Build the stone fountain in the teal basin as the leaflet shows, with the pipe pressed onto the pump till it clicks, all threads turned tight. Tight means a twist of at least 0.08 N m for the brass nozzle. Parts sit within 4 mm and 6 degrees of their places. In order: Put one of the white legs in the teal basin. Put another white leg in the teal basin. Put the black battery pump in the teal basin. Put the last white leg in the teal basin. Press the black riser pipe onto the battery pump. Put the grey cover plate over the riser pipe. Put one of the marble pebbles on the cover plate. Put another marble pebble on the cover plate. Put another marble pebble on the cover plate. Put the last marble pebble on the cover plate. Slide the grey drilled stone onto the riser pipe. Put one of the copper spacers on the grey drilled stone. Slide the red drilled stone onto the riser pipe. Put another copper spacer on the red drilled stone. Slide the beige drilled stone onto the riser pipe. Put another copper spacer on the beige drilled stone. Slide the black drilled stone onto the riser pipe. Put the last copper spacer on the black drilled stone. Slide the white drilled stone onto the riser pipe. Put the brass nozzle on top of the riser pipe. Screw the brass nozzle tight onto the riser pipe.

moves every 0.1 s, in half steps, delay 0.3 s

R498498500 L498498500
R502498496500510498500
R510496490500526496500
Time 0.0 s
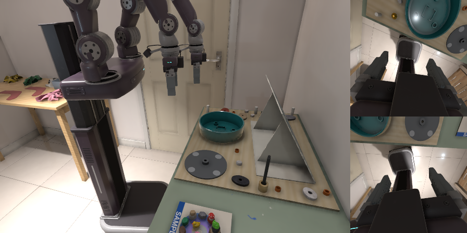C528 R495566431501600500492500400094e456452429 L523575483500600500491500400094e484463502

R520494483498544496500
R529492475498560496500
R535490471498568496500
R537492469496570496500
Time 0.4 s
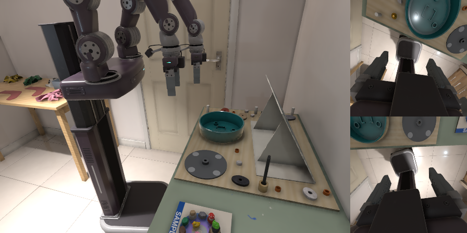C528 R497566429502600500479500402094e456452429 L523575483500600500491500400094e484463501

R541492469498570498500
R545492469500570500500
R549492469504570502500
R555492471508570504500
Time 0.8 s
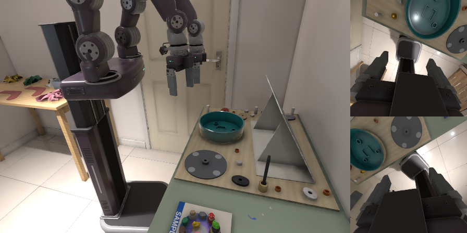C528 R505564422503600497433500426094e459453427 L523575483500600500491500400094e484463501

R563490472512570504500
R569492472516566502500
R577492472522566501500
R585492472526564497500
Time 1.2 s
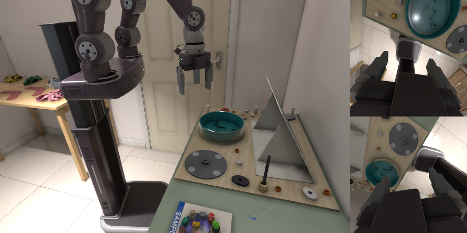C528 R517562415499600501404500471094e468456423 L523575483500600500491500400094e484463502

R591492474530562493500
R597490474534560489500
R603492475532558483500
R609492473530556481500
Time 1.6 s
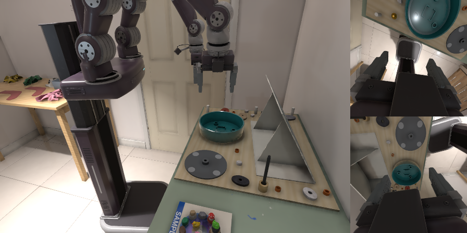C528 R535561409503598519402499521094e478463415 L523575483500600500491500400094e483463502

R609494475527552479500
R609498475521548479500
R609502477517544478500
R609504479512540480500
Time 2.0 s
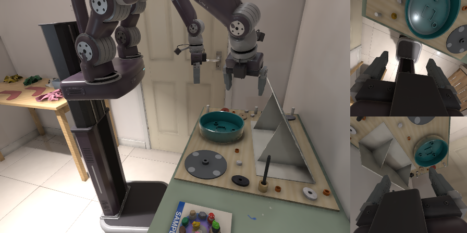C528 R558559403525590536420499560094e487473406 L523575483500600500491500400094e483463502

R607508481508534482500
R604512483506528484500
R588512488502522488500
R566510494500514492500
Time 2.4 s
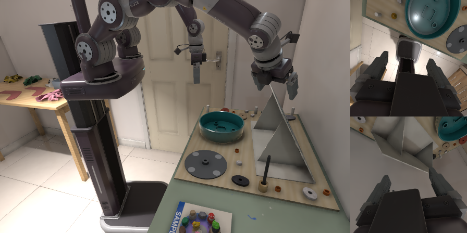C528 R582560397547581534443499582094e495485401 L523575483500600500491500400094e483463502

R540504497500508494500
hold
hold
R498496504
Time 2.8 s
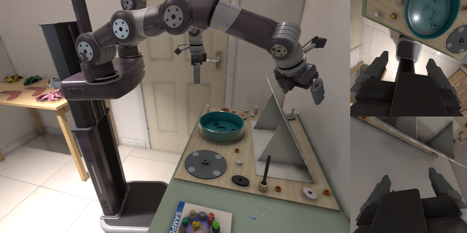C528 R599563394556577529455499589094e503502401 L523575483500600500491500400094e483463502

hold
hold
hold
hold
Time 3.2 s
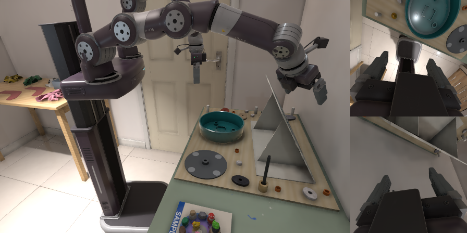C528 R600563394558577529456500590094e504504401 L523575483500600500491500400094e483463502

R494494504
hold
R496496504
hold
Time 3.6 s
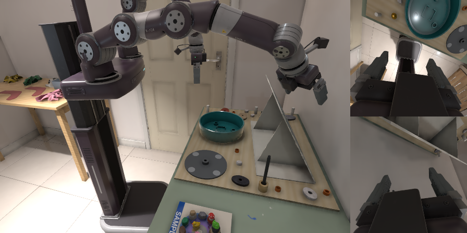C528 R601563394558577529456500590094e504504401 L523575483500600500491500400094e483463502

hold
R470492505498496502500
R440488511498490504500
R414484514496482506500
R396486517494474510500
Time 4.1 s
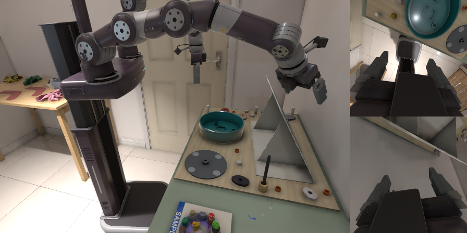C528 R600563394558577529455500590094e504503401 L523575483500600500491500400094e483463502

R385492521490466516500
R383500521488460520500
R383508521481456522500
R383514521477452521500
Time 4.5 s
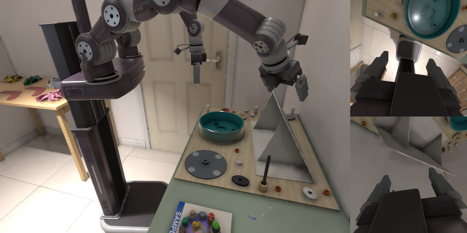C528 R584561396551580533445501583094e496487401 L523575483500600500491500400094e483463502

R381520521473446523500
R383526519467442523500
R390530517464440519500
R394532517464436515500
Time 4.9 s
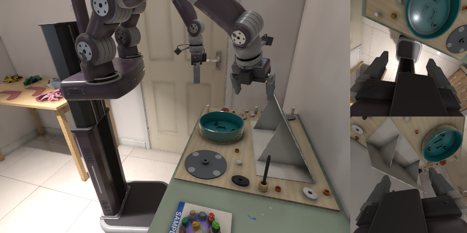C528 R559563400529590534422502562094e488475404 L523575483499600500491500400094e483463501

R402532514468432509500
R412534512472432503500
R422536512476430501500
R430534510482428500500
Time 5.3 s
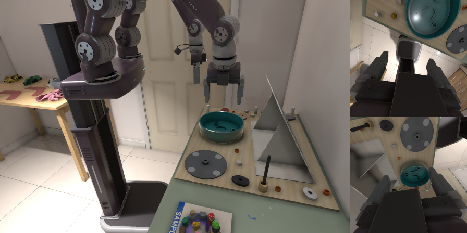C528 R535570404505599516402501521094e482468411 L523575483500600500491500400094e483463501

R438534510488428498500
R444536511492428498500
R450536511496428500500
R456536509500428502500
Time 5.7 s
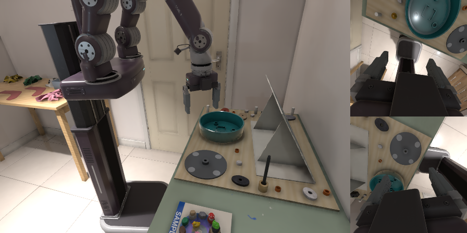C528 R519578406501600499405501469094e478465417 L523575483500600500491500400094e484463501

R460536509502430504500
R464534507504436504500
R472526505504446504500
R480518504502460504500
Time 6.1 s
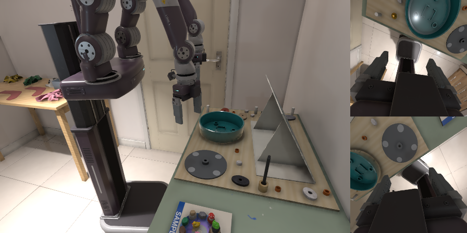C528 R508586408503600497436500423094e477466417 L523575483500600500491500400094e484463501

R488510504500478502500
hold
hold
hold
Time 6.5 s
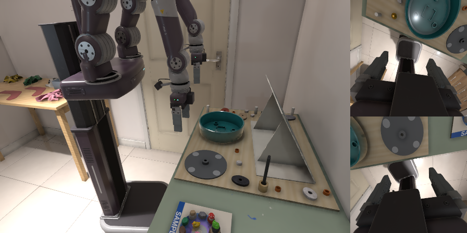C528 R502593410500600500472500404094e479470416 L523575483500600500491500400094e484463502

hold
hold
R498498500
hold
R500498500
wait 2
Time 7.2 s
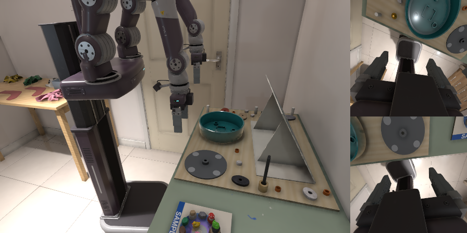C528 R502593410500600500475500403094e480470416 L523575483500600500491500400094e484463501

L498500502
R498508502e504510500 L498508502e500510500
R498524502e504526500 L498524502e500526500
R498540502e504540500 L498540502e502540500
R498548500e506548498 L498548502e504546498
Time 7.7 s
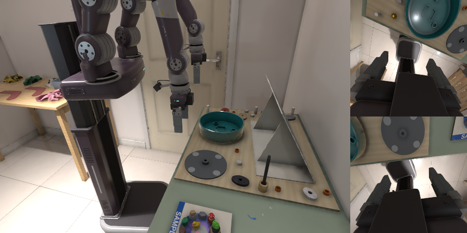C528 R502593409500600500475500403094e480470415 L523575483500600500491500400094e484463501

R498546500e506548498 L498546500e504544498
R498540502e502542500 L498542500e502542498
R498536502e500540500 L498536502e500538500
R498528502e496534502 L498528502e496534502
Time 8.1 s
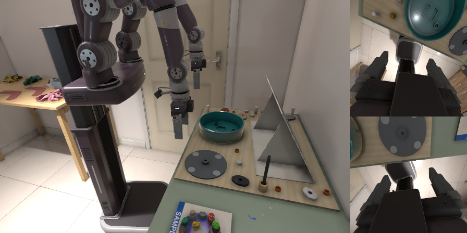C528 R502601409500600500475500403094e481478415 L523583483500600500491500400094e484470501

R498514500e492520502 L498514502e494522504
hold
hold
hold
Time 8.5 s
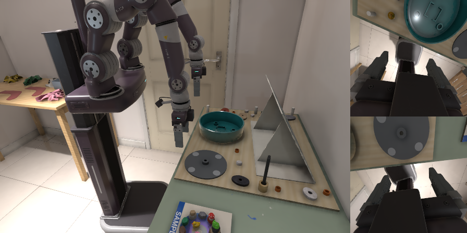C528 R502610410500600500475500403094e481486415 L523592483500600500491500400094e484479501

hold
L508512518500500500460
R498498502 L517524538500500500460
L527538557500500500460
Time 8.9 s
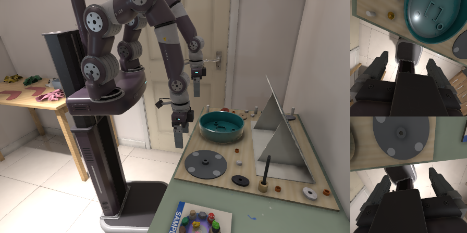C528 R502610409500600500475500403094e480487415 L523592483500600500491500400094e484480502

L534546569500500498479
L536550575
L536552577
L538554579
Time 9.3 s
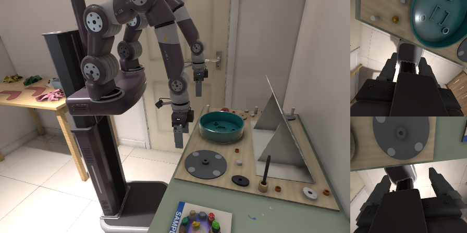C528 R502610409500600500475500403094e480487415 L527597490499600500491500400045e488483505

L538554577
L536556571
L530558565
L521550547
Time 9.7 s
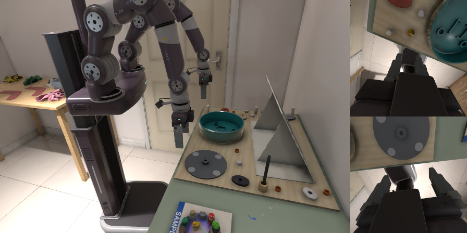C528 R502610410500600500475500403094e480487415 L535609506499600499491499400034e499492513

L513540528
L506522512
hold
hold
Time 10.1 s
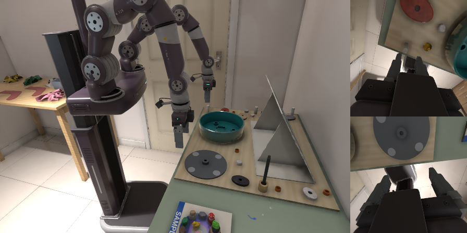C528 R502610410500600500475500403094e480487415 L542621519499600499491499400034e507503521

hold
hold
hold
L498496500
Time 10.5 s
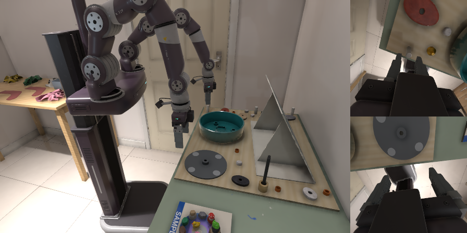C528 R502610410500600500475500403094e480487415 L543624521500600500491500400034e508506522

L496496500
hold
hold
hold
L502516500
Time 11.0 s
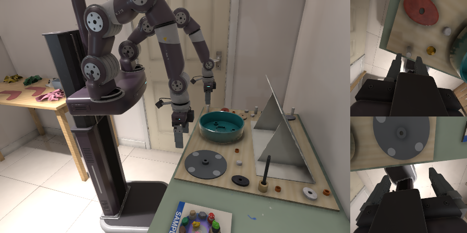C528 R502610410500600500475500403094e480487415 L543624521500600500491500400034e508506522

L504532500500498502500
L502540500
L500538500
L498528500
L498516502
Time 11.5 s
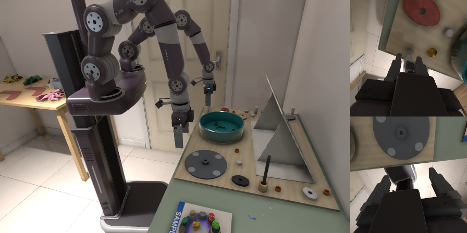C528 R502610410500600500475500403094e480487415 L543627521499600500492500400034e509509522

L498508502
hold
hold
L500498500500500498466
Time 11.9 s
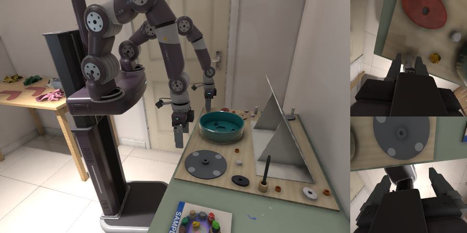C528 R502610410500600500475500403094e480487415 L544634521499600500492500400034e511515522

hold
L498498500
hold
hold
